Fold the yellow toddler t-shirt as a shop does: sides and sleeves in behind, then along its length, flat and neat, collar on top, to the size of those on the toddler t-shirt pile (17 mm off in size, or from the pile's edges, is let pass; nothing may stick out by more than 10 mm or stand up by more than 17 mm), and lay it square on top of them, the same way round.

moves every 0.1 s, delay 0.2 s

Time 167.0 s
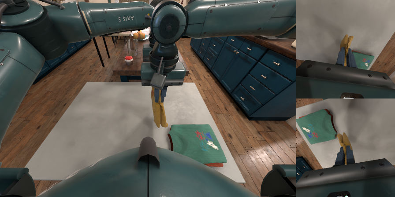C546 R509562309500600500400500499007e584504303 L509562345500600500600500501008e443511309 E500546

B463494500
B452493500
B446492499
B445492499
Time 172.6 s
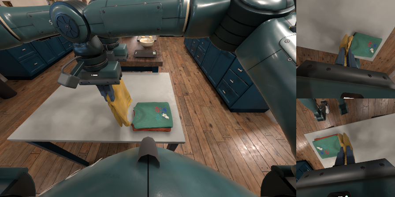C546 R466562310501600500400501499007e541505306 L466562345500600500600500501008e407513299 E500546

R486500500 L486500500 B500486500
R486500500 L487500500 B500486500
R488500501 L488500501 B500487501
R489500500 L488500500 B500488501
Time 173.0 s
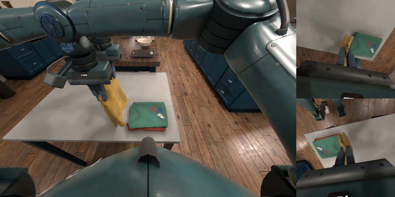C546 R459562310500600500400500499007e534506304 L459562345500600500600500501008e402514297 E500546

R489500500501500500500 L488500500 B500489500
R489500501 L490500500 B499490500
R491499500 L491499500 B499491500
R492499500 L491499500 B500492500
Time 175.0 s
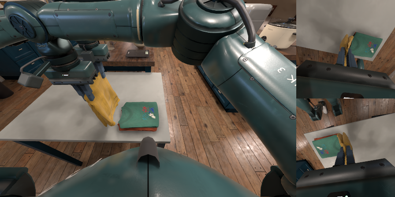C546 R448562310501600500400501499007e522509300 L448562346500600500600500501008e395516293 E500546

hold
hold
R499504501500500502500 L498504501500500502500
R497508502500500505500 L497508503500500504500
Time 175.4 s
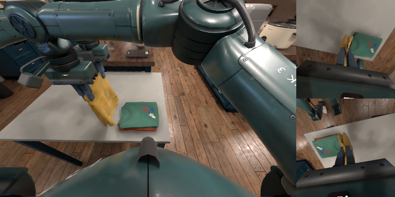C546 R448562310501600500400501499007e522509300 L448562346500600500600500501008e395516293 E500546

R497513504500500507500 L497513504500500507500
R497516504500500509500 L497516504500500509500
R498518503500500509500 L498518504500500508500
R500518503500500507500 L500518503500500506500
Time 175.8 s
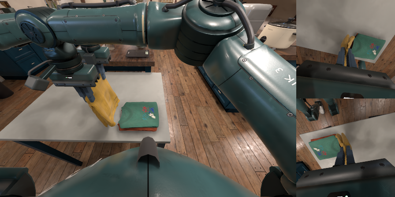C546 R447566311495600500400495499007e524511302 L447565347494600500600506501008e396516294 E500546

R502518502500500504500 L502518502500500505500
R504517501499500503500 L504517501500500504500
R508514501500500504500 L508515500500500503500
R512511500500500504500e518502507 L512511500501500503500
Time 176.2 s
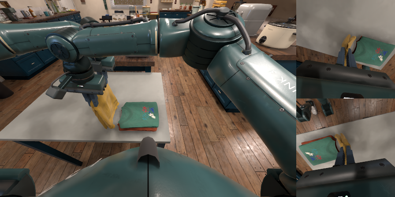C546 R447573312485599500401485499007e530515306 L447573348484599500599516501008e400518297 E500546

R515507500500500503500e520499506 L515507500501500503500
R517505500500500503500e521500506 L517504501500500503500
R518504500500500503500e522499505 L518503501
R518503500 L518503500500500502500
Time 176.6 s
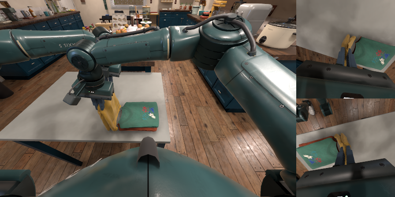C546 R451578313480598500402480500007e537516309 L451578348480598500598520501008e404519300 E500546

R517502500500500502500 L517503500500500502500
R517503500499500502500 L517504500500500502500
R518505500499500502500 L518504500500500503500
R517506500500499503500 L517505500500500503500
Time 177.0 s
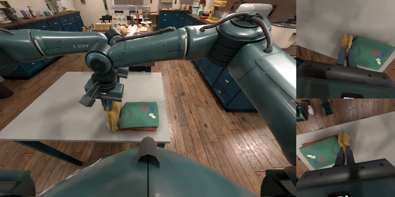C546 R459580313477597500403477500007e546516311 L459580348477597500597523501008e411519304 E500546

R516506500500499504500 L516506500500500503500
R516507500500500504500 L516508501500500504500
R516509500500500504500 L516509500501500504500
R515510500500500504500 L515509500501500504500
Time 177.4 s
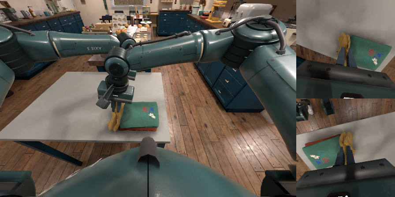C546 R466582313473596500404473499007e556518312 L466582348473596500596527501008e419520308 E500546

R514510499500500504500 L514509500500500504500
R514510500500500504500e520504499 L514510500500500504500
R514511500500500504500 L514511500500501504500
R514511500500500504500 L514511501500501504500
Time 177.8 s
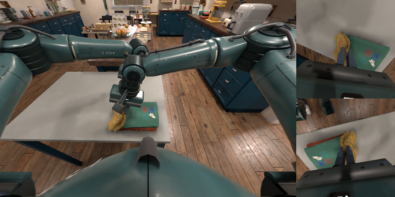C546 R473586313467594500406467499007e565521313 L473586348467594500594533501007e428522310 E500546

R514511500500500504500 L514511501500500504500
R514511500499500504500 L514511500500500504500
R514511500500500504500 L513511500500500504500
R514511500500500504500 L513511500500500504500
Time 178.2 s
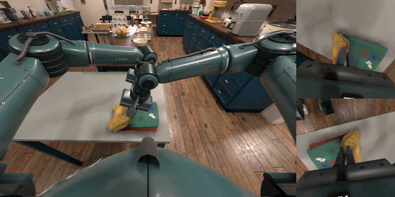C546 R479591313462593500407462499007e574524312 L479591349462593500593538500007e437525312 E500546

R513511500500500504500 L514511500501500504500
R513512500500500504500 L514511500501500504500
R514511499500500504500 L513512500500500504500
R514512500500499504500 L513512501500500503500
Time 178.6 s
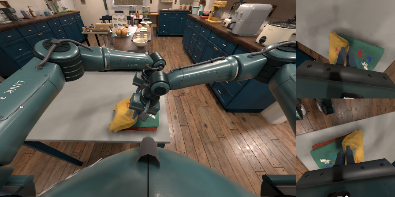C546 R485596313456590500410456500007e582528310 L485596349456590500590544501007e446528313 E500546

R513512500500499504500 L514511501500500503500
R513512500500500504500 L513512501500500504500
R513512500500500504500e517507492 L513512500500500504500
R512512500500500504500 L512512500501501504500
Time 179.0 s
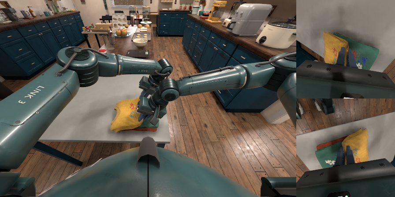C546 R491601314451587500413451499007e590533308 L491601349451587500587549501007e455533312 E500546

R510509500500500503500 L510509501501501503500
R507507500499500502500 L507507501500500502500
R504504500
L501501500
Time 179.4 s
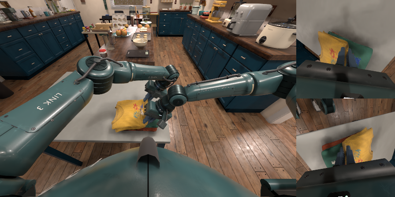C546 R496606314446584500416446499007e597537305 L496606349446584500584554500007e465538311 E500546

hold
hold
hold
hold
hold
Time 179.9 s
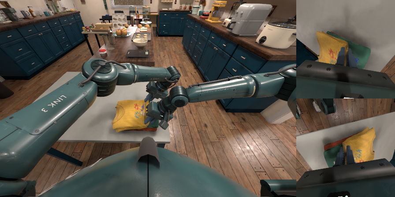C546 R497607314446584499416446500007e598538304 L497607349446584500584554501007e467539310 E500546

hold
R501500501 L501500501
R503501502 L503501502
R505501502 L505502502500500501500
R507502502 L507502502
R508502502 L508502502
R507503501 L507502502
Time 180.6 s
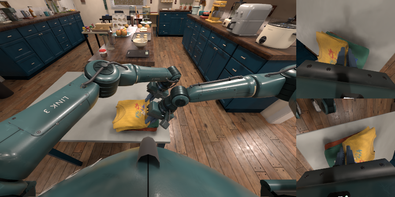C546 R498607315446584499416446500007e599538303 L498607350446584500584554501007e469540309 E500546

R507503500 L507503501500500499500
R507503500 L507503500
R507504500500500499500 L508504500
R507505500 L507504500
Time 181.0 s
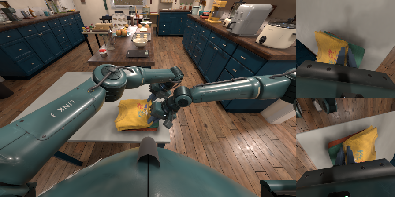C546 R501608315446584499416446500007e601538302 L501608350445584500584555501007e473542308 E500546

R506504500500500499500 L505503500500500499500
R505504499 L504502501
L502502501
R502503500
